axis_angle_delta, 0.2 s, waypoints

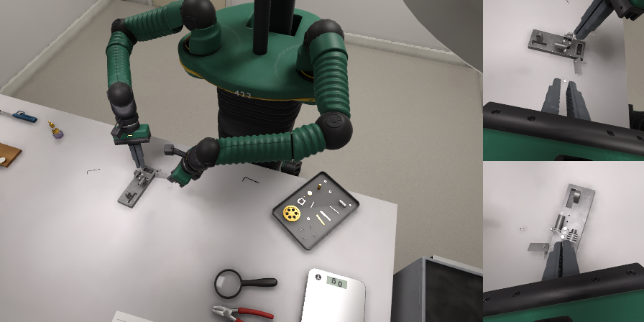R 437 -305 73, 31 15 -94, 42 -91 0, 2. L 472 -148 126, -4 -57 -82, -100 9 -1, 13. Base. Camera 893 231 985, -53 -18 -83, -33 95 0

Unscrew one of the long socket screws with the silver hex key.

right position: 0.4 0.2 -0.6; rotation: -0.88 -0.37 -0.30 0.2; gripper: 0.0
left position: 0.0 0.0 0.0
base: 0.0 0.0 0.0
